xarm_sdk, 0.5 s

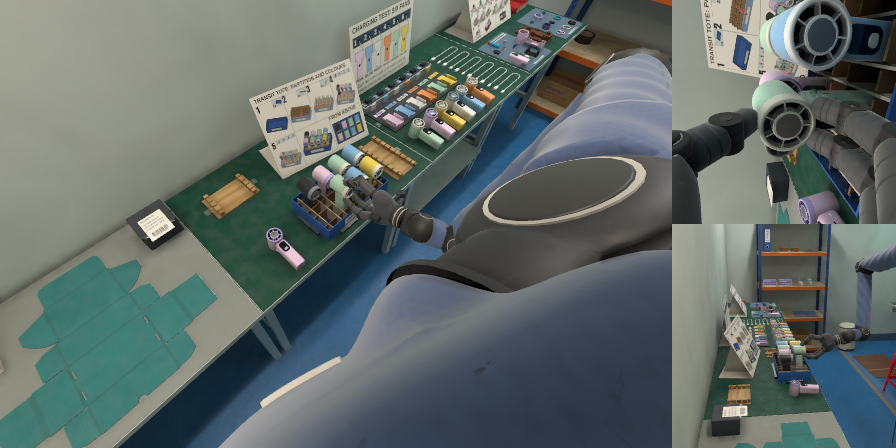R 566 -494 951, 96 9 -26, -26 -2 -97, 42, tips 0 -32 176, 15 32 178, -15 31 177. Base. Camera 109 -56 1720, 43 -35 -83, -64 -77 0
arm.set_servo_cartesian([566.4, -494.1, 951.2, -105.0, 0.0, -84.8])
arm.set_gripper_position(232)
arm.move_thumb(0.0, -32.4, 176.0)
arm.move_index(15.2, 31.9, 177.6)
arm.move_middle(-15.2, 31.3, 177.4)
base.move(0.0, 0.0, 0.0)

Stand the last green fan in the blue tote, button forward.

arm.set_servo_cartesian([565.5, -494.2, 929.3, -104.7, -0.3, -85.2])
arm.set_gripper_position(149)
arm.move_thumb(0.0, -9.6, 168.7)
arm.move_index(15.2, 13.1, 172.7)
arm.move_middle(-15.2, 13.7, 172.6)
